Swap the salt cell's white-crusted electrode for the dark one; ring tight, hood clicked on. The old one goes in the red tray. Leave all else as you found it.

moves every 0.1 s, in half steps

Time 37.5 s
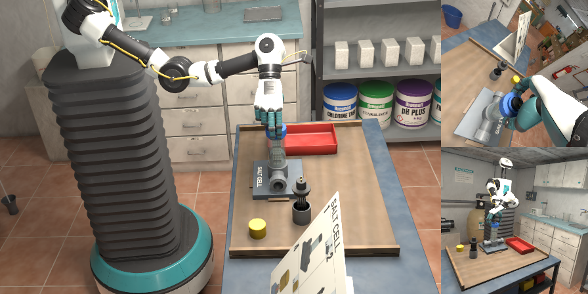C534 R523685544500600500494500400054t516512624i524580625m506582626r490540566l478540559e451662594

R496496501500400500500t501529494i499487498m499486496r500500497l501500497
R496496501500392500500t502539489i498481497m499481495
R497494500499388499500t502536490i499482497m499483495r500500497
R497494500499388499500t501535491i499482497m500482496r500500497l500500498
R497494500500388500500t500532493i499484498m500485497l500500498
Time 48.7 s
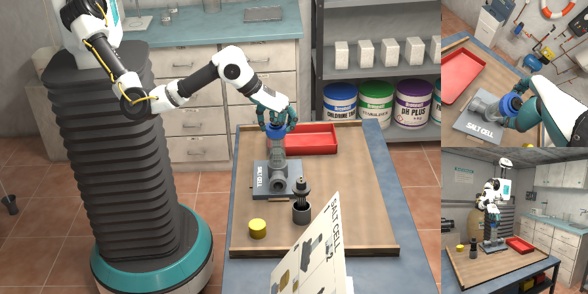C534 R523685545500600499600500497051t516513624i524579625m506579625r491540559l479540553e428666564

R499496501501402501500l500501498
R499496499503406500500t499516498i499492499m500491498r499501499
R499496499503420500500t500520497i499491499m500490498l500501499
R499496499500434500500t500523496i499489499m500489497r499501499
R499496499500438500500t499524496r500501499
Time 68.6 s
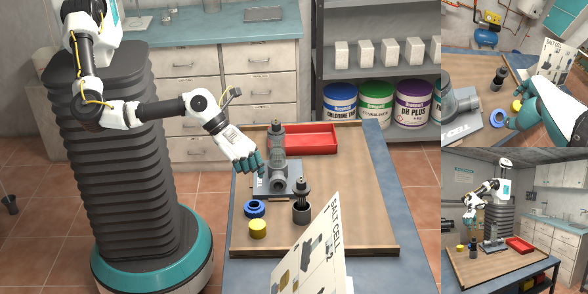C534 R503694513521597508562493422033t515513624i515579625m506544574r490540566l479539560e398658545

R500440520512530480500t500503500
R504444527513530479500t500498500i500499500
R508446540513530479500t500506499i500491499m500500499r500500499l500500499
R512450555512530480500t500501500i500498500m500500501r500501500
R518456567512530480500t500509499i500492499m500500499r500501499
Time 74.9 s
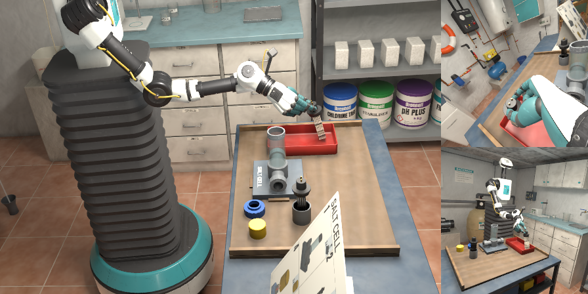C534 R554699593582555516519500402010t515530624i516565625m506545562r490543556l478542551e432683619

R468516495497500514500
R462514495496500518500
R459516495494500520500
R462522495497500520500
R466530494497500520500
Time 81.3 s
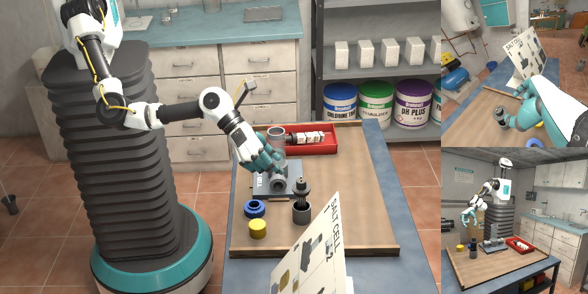C534 R520684501567574501502499400028t515517624i516576625m506543574r490540566l479539560e413666555

R521524502
R530536502
R535540502
R533536502
R527530505
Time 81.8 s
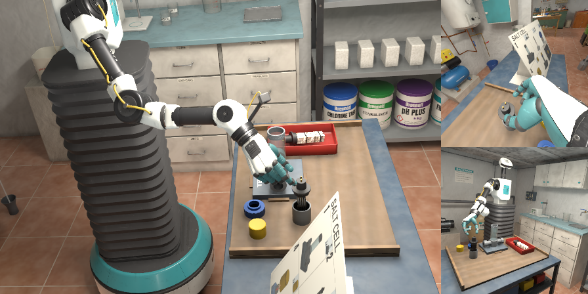C534 R529695500567574502503500400028t515517624i516576625m506543574r490540566l479539560e423668563

R521524504
R520522503
R517518503
R513514504
R506504503
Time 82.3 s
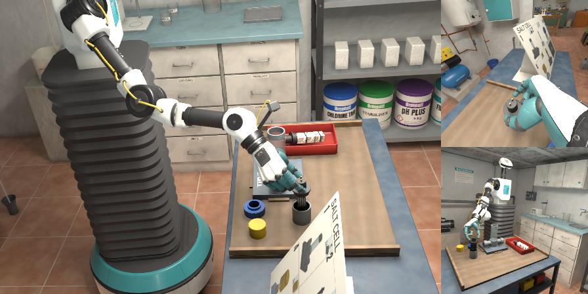C534 R534701501567574501503500400028t515517624i516576625m506543574r490540566l479539560e432667568

hold
hold
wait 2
R496494501t500505501i500495501
R494494503t500512501i500489501
Rt500511500i500489500
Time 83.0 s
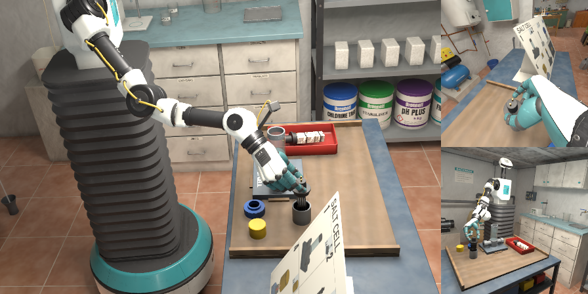C534 R534701501567574501503499400021t515522625i516572626m506543574r490540566l479539560e432667568

Rt500505500i500494500
Rt500506498i500493498m500500499r500500499l500500499
Rt501511497i501488497m500500497r500500497l500500498
Rt501517495i502483495l501500497
Rm500500497r500500497
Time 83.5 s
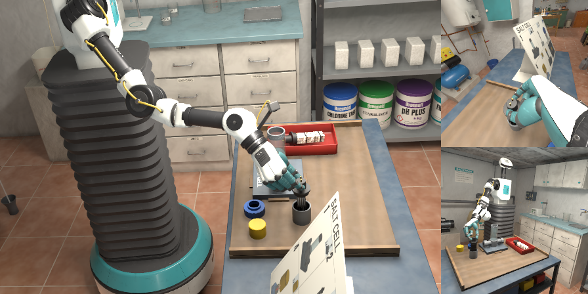C534 R534701501567574501503499400010t515529624i515564625m507544571r490540563l479539558e431667568

Rt502517495i503484495m500500497r500500497l501501497
Rm500500497
Rm500500497r500500497l500500498
R497492503m500500497r499500497l500500498
R497480503
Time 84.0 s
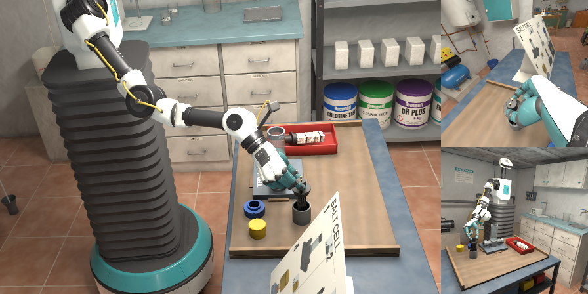C534 R534700501567574501502500400010t515529624i516564625m507544567r490540559l479539554e431667568

R496464501m500500497r500501497l500501498
R496450501
R496440501
R497426503m500501498r499501499l500501499
R497416506
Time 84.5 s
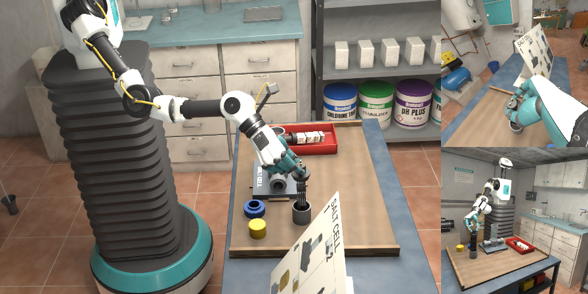C534 R533686501567574501502499400010t515529624i516564625m507544563r490541557l479541552e430665565

R496410513
R493408524500498500500r500501499l500501499
R485410542500496500500
R481412555500496500500
R479416565500496500500
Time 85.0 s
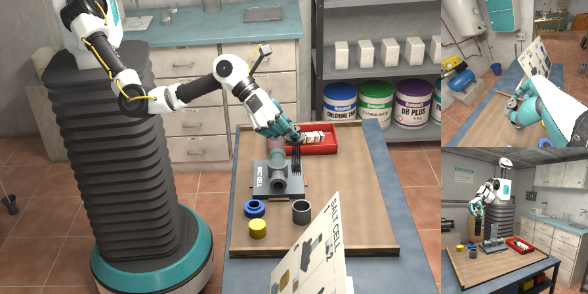C534 R531664510567574502504499400010t515529624i516564625m507545563r490542556l478542551e428663561

R479416568500494500500
R478430575501494501500
R478446580
R476470585
R476490585500498500500
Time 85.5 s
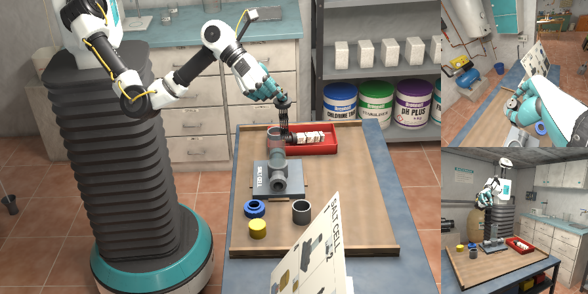C534 R525650530567574504507499400010t515529624i516564625m507545563r490542556l478542551e429665564

R476504579
R479508570
R485508551
R491504534t503516496i501484495r500501500
hold
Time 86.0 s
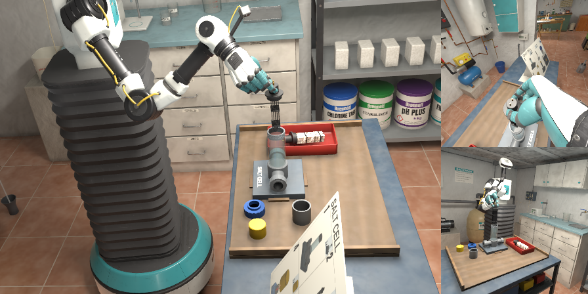C534 R522652544567574505508499400010t515529624i515564625m507545563r490543556l478542551e428672572

R497498506
hold
hold
hold
hold
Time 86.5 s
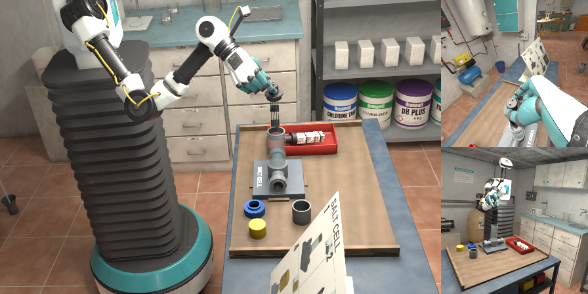C534 R522653544567574505508500400010t516529624i515564625m507545563r490543556l478542551e428672573

R499496504
R497496506
hold
hold
hold
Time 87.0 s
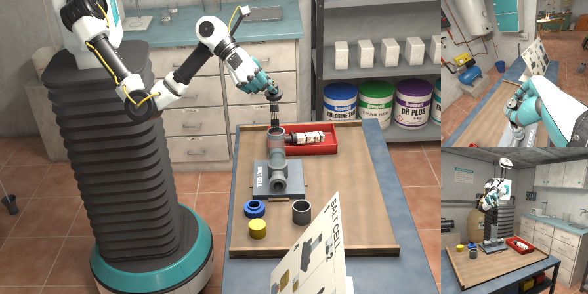C534 R522653544567574505508500400010t516529624i515564625m507545563r490543556l478542551e428673573

R500504503
R500514503
R499518501
R499514501
R497506503t501516495
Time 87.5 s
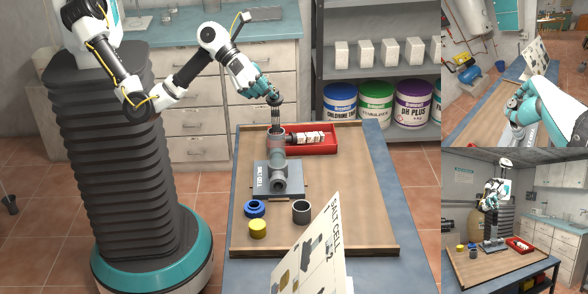C534 R522657544567574505508500400010t516529624i515564625m507545563r490543556l478542551e427674573

hold
R497494503
hold
hold
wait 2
R497494500
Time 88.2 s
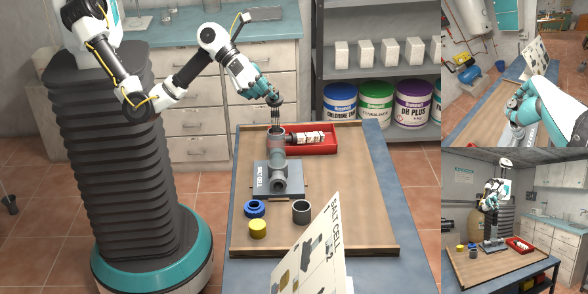C534 R522657544567574505508500400010t516529624i515564625m507545563r490543556l478542551e426674573

hold
hold
hold
R499512504
R499532504
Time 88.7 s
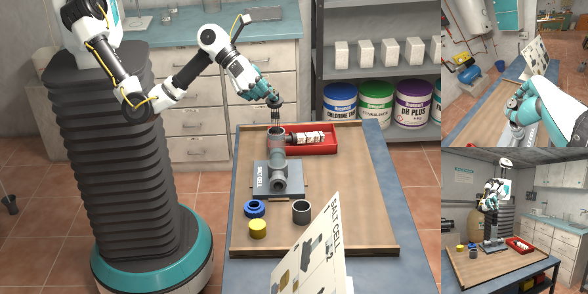C534 R522660544567574505508500400010t516529624i515564625m507545563r490543556l478542551e426675573

R499546504t500516495
R497552503
R499552501
R499548501
R499540504
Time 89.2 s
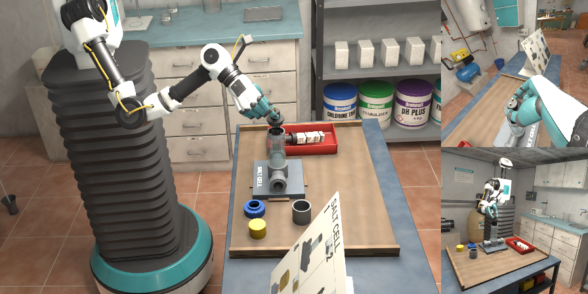C534 R522673544567574505508500400010t514529624i515564625m507545563r490543556l478542551e419679575

R499536504
R497526503
R499516501
R499512501
R497510503
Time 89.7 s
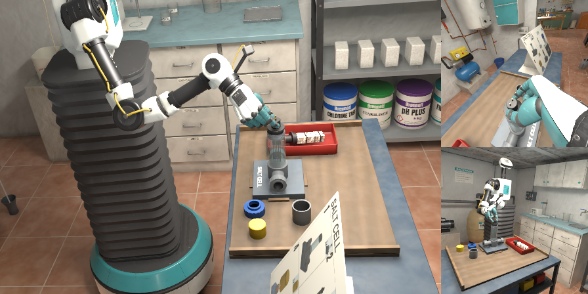C534 R522680544567574505508499400010t515529624i515564625m507545563r490543556l478542551e417682577

R497510503
R499510501
hold
hold
hold
Rt501508498i502492498
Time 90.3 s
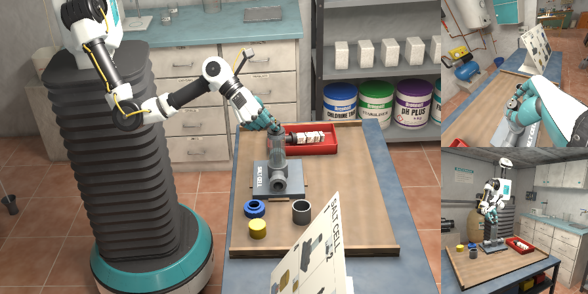C534 R522682544567574505508500400010t514529624i515564625m507545563r490543556l478542551e416682577

Rt500499500i500499500
Rt500498500i500502500
Rt500496500i500504500
Rt500491500i500511500m500500502r500499502l500499501
Rt501487500i500514500m500499506r500500504l501498505
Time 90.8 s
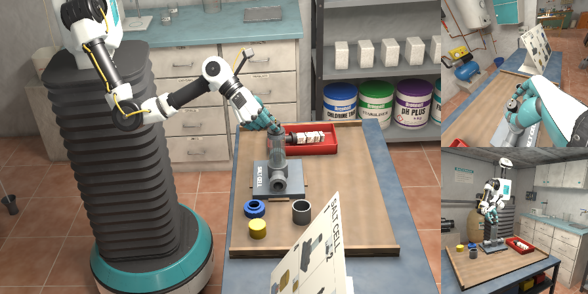C534 R522682544567574505508500400021t514522624i515572626m507545564r490542557l478541552e416682577

Rt501490500r500499504l500499503
Ri500505500m500500506r500498506l501498504
Rt500499500m500500506r500498505l501498503
Rr500499504l501498503
Rl500500502
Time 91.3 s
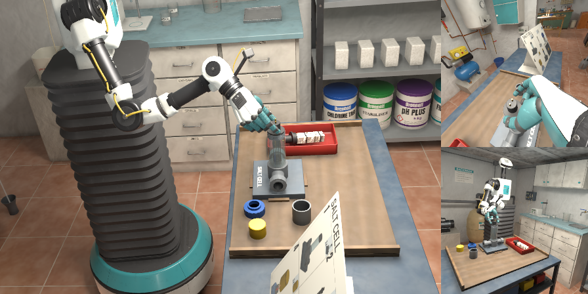C534 R522682544567574505508500400032t515514624i515580626m507544573r490540564l479538558e416682577

Rr500500502
R491488503m499500501l500500501
R482472501l500500501
R469454500m500500501l500500501
R460444497
R463448500
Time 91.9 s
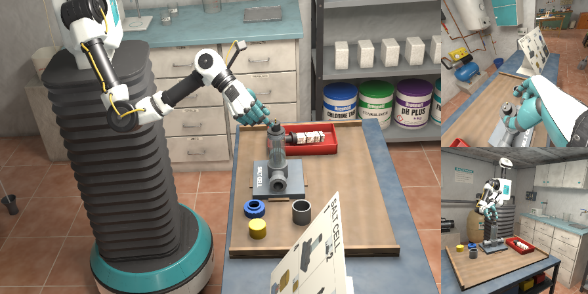C534 R517674543567574505508499400032t515514624i515580626m506544574r490540566l478539559e412680571

R473462501
R486476503
R494488503
hold
hold
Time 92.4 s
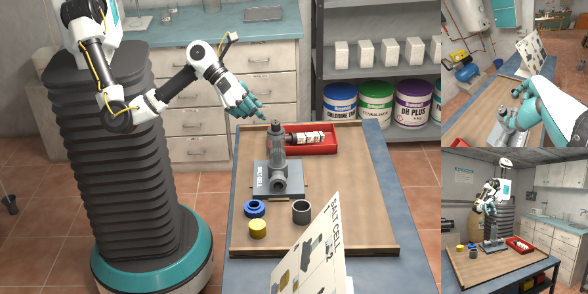C534 R513669543567574505508500400032t515514624i515580626m506544574r490540566l478539559e410677566

hold
hold
R501498501
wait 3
Rt500499500i500501500
Rt500494501i502508501m499501511
Rt500484501i505514501m498514535
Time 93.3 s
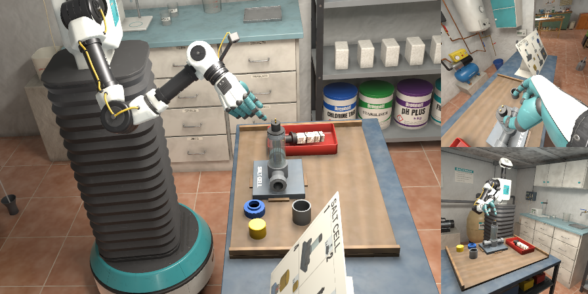C534 R513669543567574505508500400035t515513625i515582626m506543577r490540566l478539559e410677567

Rt500478499i505521499m499537547
Rt500480498i506518498m501557538
Rm502544517
Ri503505499m501527502
Rm500512499
